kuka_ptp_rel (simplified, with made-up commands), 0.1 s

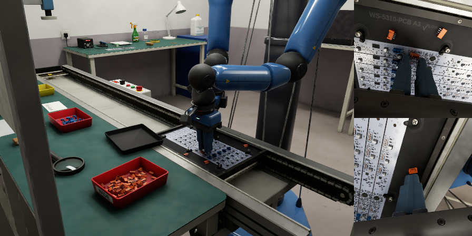R joints -30 -10 113 0 -103 -80, 334 -67 806, 0 0 -100, -94 -35 0, 0. L joints -26 20 76 2 -103 -163, 484 6 806, -12 2 -99, -17 -99 0, 13. Torso joints 692. Base. Camera 1154 443 1215, -72 -59 -37, -64 77 0

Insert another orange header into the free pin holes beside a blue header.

R: PTP_REL {A1 0.23, A2 -0.10, A3 0.04, A4 -0.01, A5 0.06, A6 -0.23}
L: PTP_REL {A1 0.17, A2 -0.08, A3 -0.10, A4 -0.02, A5 0.17, A6 -0.18}
L: GRIP(0.2)
